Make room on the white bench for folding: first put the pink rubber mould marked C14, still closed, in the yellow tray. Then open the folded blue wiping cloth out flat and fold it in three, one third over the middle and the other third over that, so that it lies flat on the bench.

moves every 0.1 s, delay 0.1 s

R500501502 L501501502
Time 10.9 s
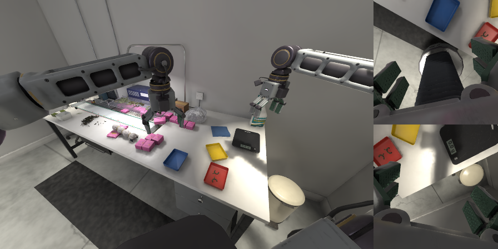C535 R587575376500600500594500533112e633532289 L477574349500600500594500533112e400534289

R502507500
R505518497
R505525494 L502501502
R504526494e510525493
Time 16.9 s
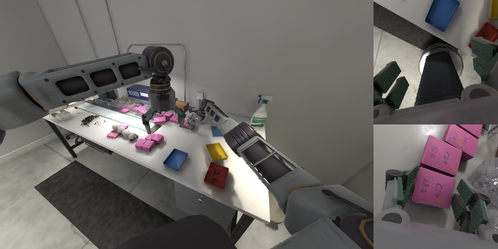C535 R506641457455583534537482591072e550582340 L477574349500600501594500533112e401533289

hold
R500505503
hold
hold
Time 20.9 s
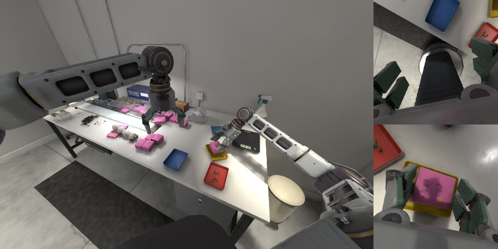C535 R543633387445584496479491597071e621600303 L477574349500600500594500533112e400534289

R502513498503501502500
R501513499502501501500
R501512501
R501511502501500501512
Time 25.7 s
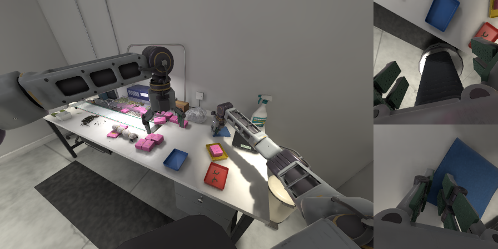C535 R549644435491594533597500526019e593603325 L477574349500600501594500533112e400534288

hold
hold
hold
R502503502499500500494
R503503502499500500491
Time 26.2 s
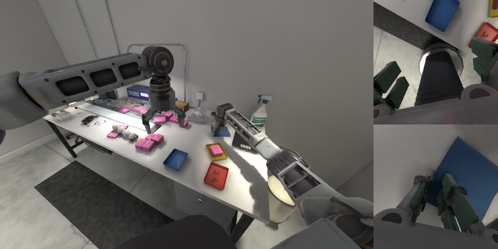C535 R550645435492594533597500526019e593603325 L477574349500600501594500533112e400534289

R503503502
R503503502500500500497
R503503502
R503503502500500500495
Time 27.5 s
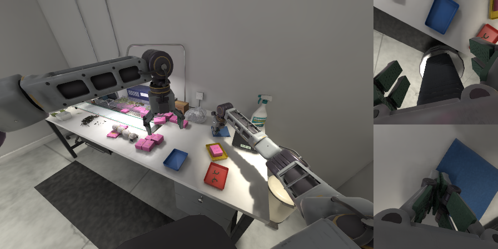C535 R549645435492594533597500526002e592603325 L476577351500600503595499530103e399535289

R464501496500503500500 L493537524510511499500
R463502496500503500500 L493539525511512499475
R462502495500503501500 L493540525512512500500
R463501494500503501500 L493539524512512501476
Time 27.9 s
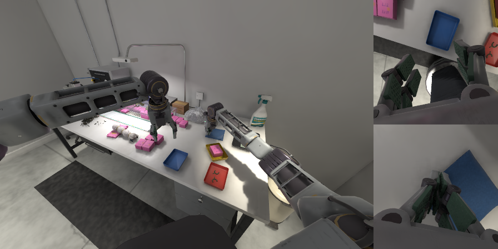C535 R534644433493594533598500521002e585604327 L473593360503598518599494513065e394543288

R464501492500503500500 L493538525512512501500
R464501490500503500500 L493539525512512501476
R465502488500503500500 L493538524512511501500
R466502486500503500500 L494535522511510502486
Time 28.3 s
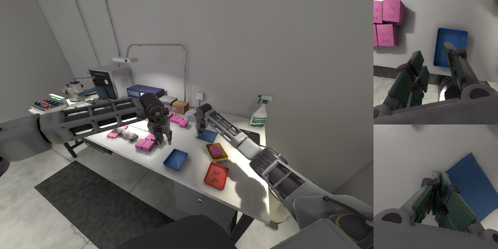C535 R518644429494594534599500517002e577606329 L470609371506594534600495494032e391552288

R467502484499503500500 L495528519509508502500
R468502482499503500500 L497519514507505501500
R469502481e490504499 L498511507504502501500
R469502480500502500500e490504499
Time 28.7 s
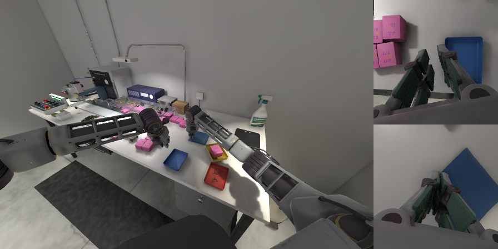C535 R503644422496594534599500512002e571608329 L468621378509589545598499482018e389558287

R473501483500502500500
R480501487500502500500
R490502493 L501501502
hold
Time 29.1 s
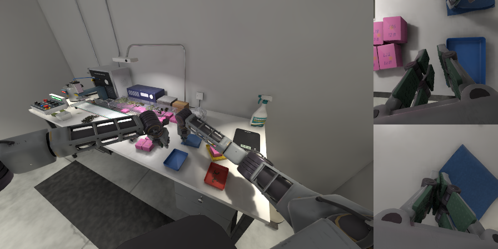C535 R492644414497594534600499509002e566610328 L467622378509588546598500481018e389558287

R500501501499500501500
hold
hold
hold
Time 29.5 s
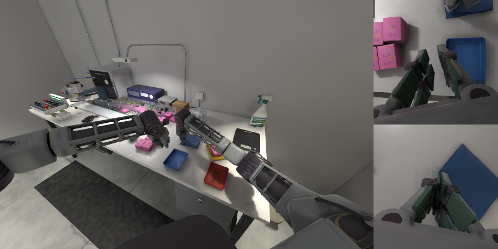C535 R491644413497594534600500509002e566610328 L467622379509588546598500481018e389558287

hold
L501502502
L501502503
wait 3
R503497502500502503500 L506504507500502500500
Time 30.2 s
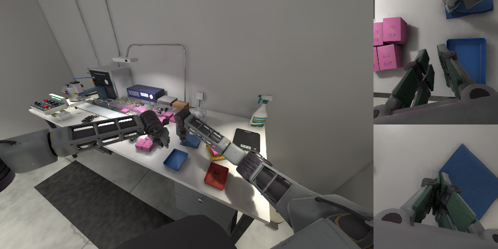C535 R491644413497594534600500509002e566610328 L467622379509588546598500481018e389558287

R506492503500503507500 L512508514500503500500
R509489504500503510500 L520512521499505500500
R511488504499503511500 L525515528499506500500
R514487505498502513500 L528516532499507500500
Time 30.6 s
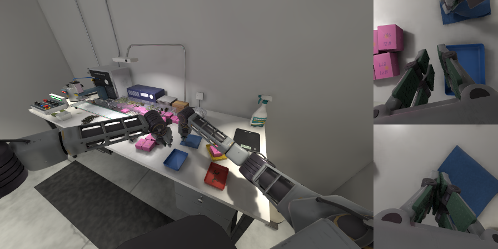C535 R493640414489593534599509506002e569611327 L472625384511589545597500477018e395560291

R516486507498500515500 L530517533500507500500
R519488509498498516500 L530517532500507500500
R519490510498496516500 L528516530500507500500
R520492511499496515500 L521512525501506500500
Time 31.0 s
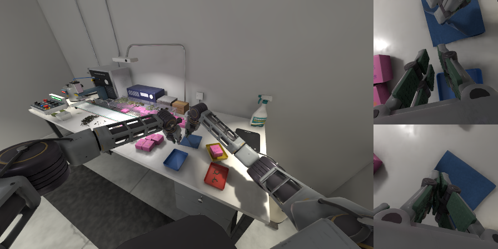C535 R499634416470590532595530505002e577613324 L484632397515589542594499467018e413567298

R520493510499496514500 L515509518501504500500
R517493508500496512500 L507504510
R513496507500497509500 L503502504
R507499505500498505500
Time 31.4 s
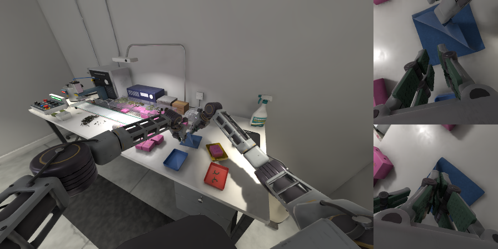C535 R507630420450582528587549510002e583614321 L491635405518589541592500461018e425571300

hold
hold
hold
R501501501
L501505505501500500500
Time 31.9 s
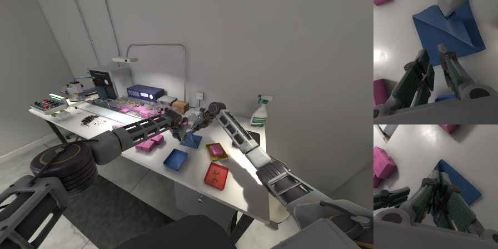C535 R509630421446580528584553511002e584614321 L491635405518589542592500461018e425571300

L502512512502500499500
L503517515502500499500
L503519513
L502518508501500500500
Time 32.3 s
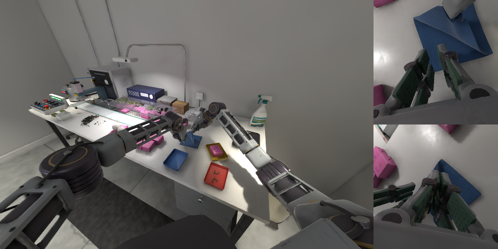C535 R509629421446580528584553511002e584614321 L491639409519588544592500461018e429574300

L501515504
L501510502
L501506501
hold
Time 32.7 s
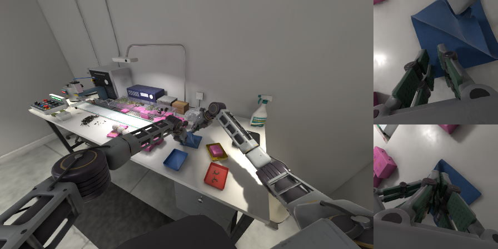C535 R509629421446580528584553511002e584614321 L492644411519587545592500461018e433576300

hold
L502504501500500500495
L503503501500500500491
L503503501
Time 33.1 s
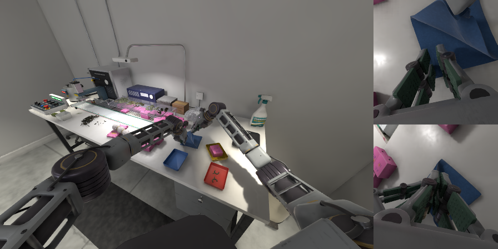C535 R509630421446580527584553511002e584614321 L492644410519587545592500461010e433576300

L504503500500500500497
L504503500
L503503501
L503503501
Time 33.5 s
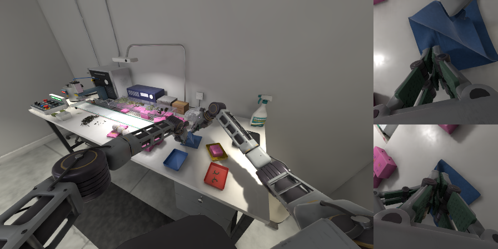C535 R509629421446580528584553511002e584614321 L493644410519587545592500461002e433576300

L503504501
hold
hold
hold
R500499502 L501496501
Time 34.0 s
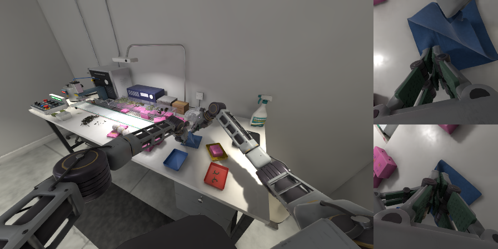C535 R509629421446580528584553511002e584614321 L494644410519587545592500461002e433576300

R501496502 L500487502
R502493501 L498479504
R504491502 L496475505
R504491503 L495476506
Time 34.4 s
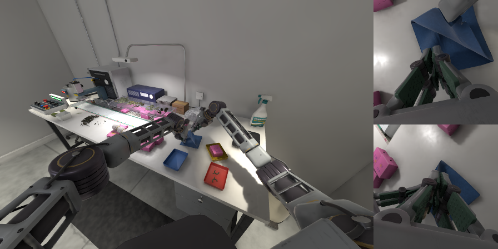C535 R509627421446580528584553511002e584613321 L493639410519587545592500461002e432574300

R504494503 L494482507
R503498502 L496491505
hold
hold
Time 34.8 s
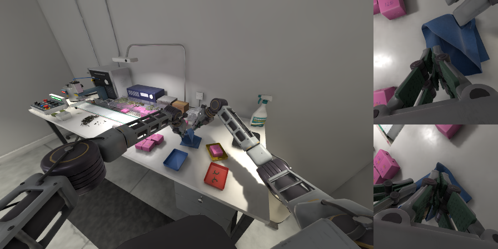C535 R511624421446580527584553511002e584612322 L491630412519587545592500461002e431570301

hold
hold
hold
L501502502
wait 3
R502499502500499499500 L496493504499497500500
R504495504501497498500 L492484507498493499500
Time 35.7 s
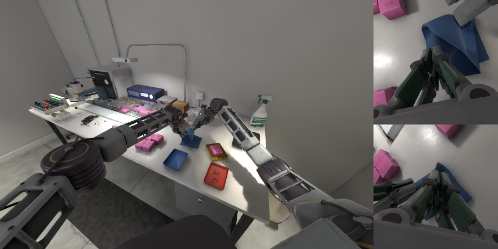C535 R511624421446580527584553511002e584612322 L491630412519587545592500461002e431570301

R507490506502495496500 L487475510497490498500
R510486508503492494500 L485470511497488498500
R511480511504490491500 L485468510498487498500
R510475514504488490500 L486469508497488498500
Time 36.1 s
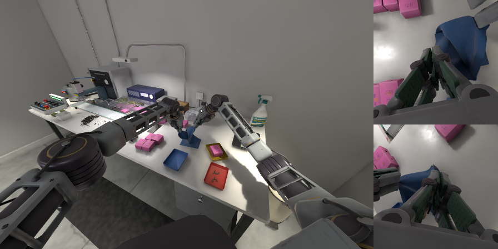C535 R514620423449582526586547519002e584608325 L486620415515588544597496474002e432565301

R507472515505487489500 L485470506497487498500
R502471516506487490500 L485468503497486497500
R496471517506488490500 L486468500496486496500
R490469518506488490500 L486468498496486495500
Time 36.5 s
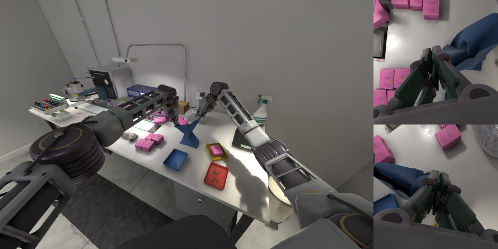C535 R516608429458587524587531539002e580596333 L479606416510590543599492494002e433557301

R486467519506487490500 L488471497496487496500
R483467520506487490500 L489474497496488496500
R483468520506488491500 L491475496496488496500
R483470518506488492500 L488474496496487496500
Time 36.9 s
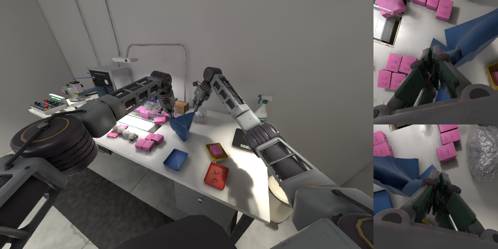C535 R510593437467591524580515558002e568581340 L473592414508591540598485514002e431551300

R483476515506489493500 L486477495496486496500
R482482513507491494500 L485481494497485496500
R482487512507492495500 L484485494497484495500
R481490511507493497500 L483488494496484495500
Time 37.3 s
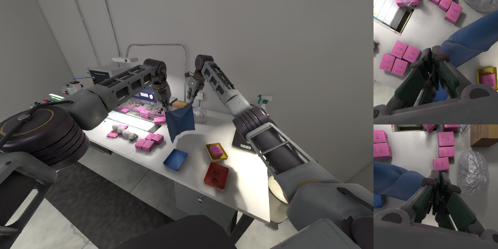C535 R503582443473592527571500571002e556566343 L467582411506593537591480536002e428545299

R481494509507493498500 L483492494496484495500
R480497508507493498500 L484495494497485495500
R477497508508493498500 L484496494497486496500
R474498508509493498500 L485498495497488497500
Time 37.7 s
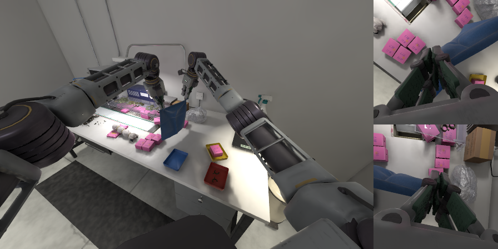C535 R494578446473590533562490578002e549561342 L460577408505594534578475557002e422543298

R468499509512492498500 L489499496497490498500
R463499510514491497500 L491501497498493498500
R461499510515490496500 L493501498498494499500
R462499510514490497500 L493501499498494499500
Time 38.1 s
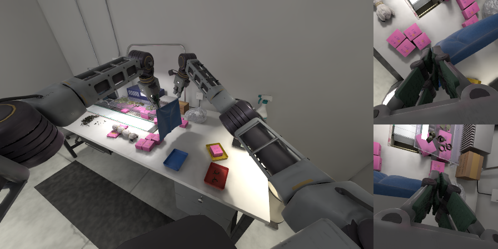C535 R480576449472585544552475582002e543561342 L455576405504595532567474569002e417542297

R470500508512492497500 L496500499499496499500
R478500506509495498500 L497501500499497499500
R489501505
R498501504501499500500 L501501501
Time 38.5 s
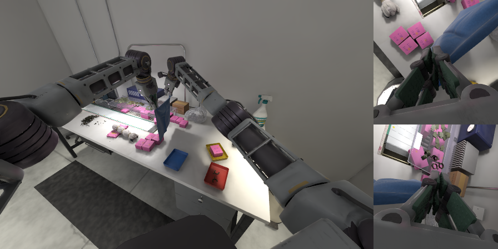C535 R466575451470578555541459581002e536561340 L452576404503595531561474575002e416542296

L501501501
hold
hold
hold
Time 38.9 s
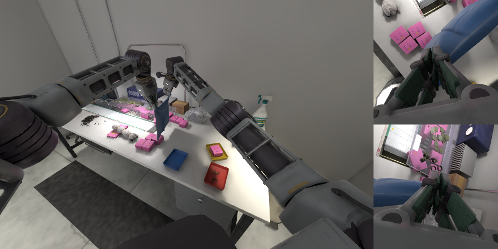C535 R465575451469577555540458581002e535561340 L452576404503595531561474575002e415542296

hold
hold
hold
hold
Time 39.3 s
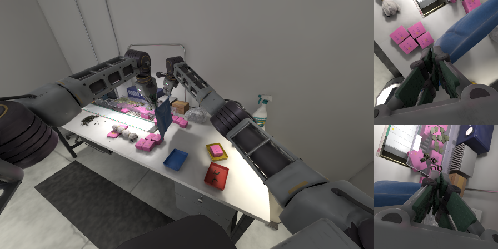C535 R465575451469577555540458581002e535561340 L452576404503595531561474575002e415542296

hold
hold
hold
hold
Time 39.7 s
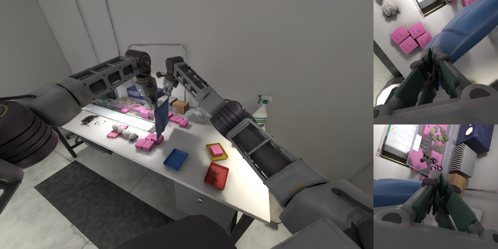C535 R465575451469577555540458581002e535561340 L452576404503595531561474575002e416542296

hold
hold
hold
hold
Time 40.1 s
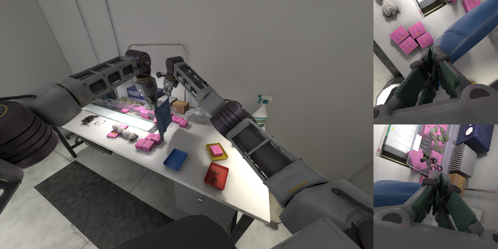C535 R465575451469577555540458581002e535561340 L452576404503595531561474575002e416542296

hold
hold
hold
hold
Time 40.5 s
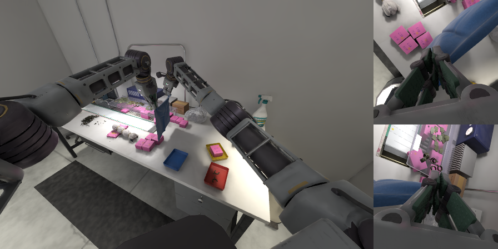C535 R465575451469577555540458581002e535561340 L452576404503595531561474575002e416542296

hold
hold
hold
hold
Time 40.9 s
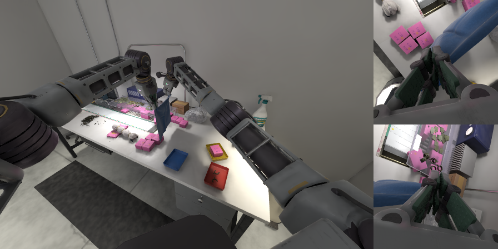C535 R465575451469577555540458581002e535561340 L452576404503595531561474575002e416542296

hold
hold
hold
hold
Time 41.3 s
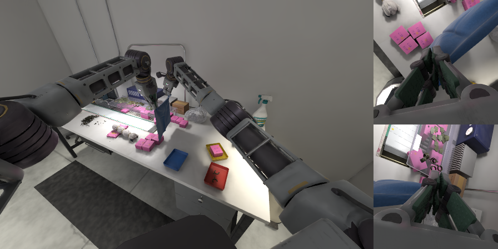C535 R465575451469577555540458581002e535561340 L452576404503595531561474575002e416542296

hold
R501512502 L501511501
R502522502499500499500 L501521502
R505534502497500498500 L504532502
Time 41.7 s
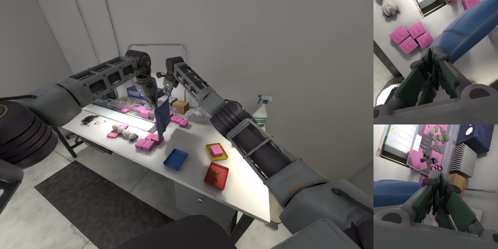C535 R465576451469577555540458581002e536562340 L452577404503595531561474575002e415542296

R510539501495499498500e508513502 L509537500500500500500
R517540499494499498500 L517539497501500499500
R523536497493499497500 L523536496501500499500
R528534496491498496500 L528534494501500499500
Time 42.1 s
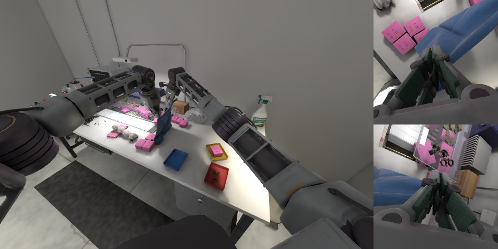C535 R469592451471581550538462584002e539568340 L456592404504595532560473575002e412549296

R530530495490497497500 L531531493501500499500
R531529495490498497500 L532529493501499498500
R532530495491498497500 L533529492501499498500
R532529495491498497500 L532529492
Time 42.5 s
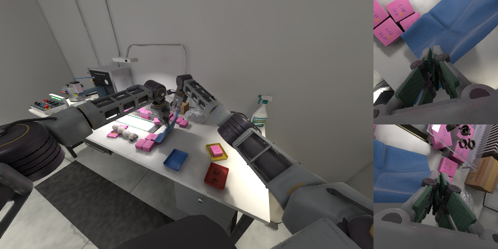C535 R481605448474589538534471590002e545573341 L468605400505594533559470575002e413554297

R532529495491498498500 L532528493501500499500
R532529495492498499500 L531528493502500498500
R532529494493498499500 L531528493
R532529494494499500500 L531529493501500499500
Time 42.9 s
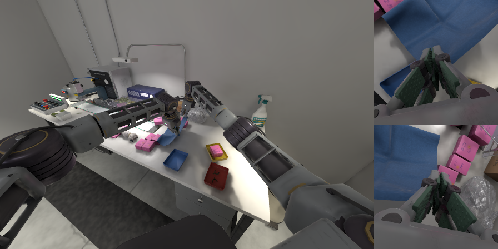C535 R494617445476593527530481593002e551578341 L482617397507593536558467575002e416559299

R531529495495499501500 L531527493502500499500
R532530495496499502500 L531528493502500499500
R532529495496499502500 L530527493502500499500
R531528495496499502500 L529527494502500499500
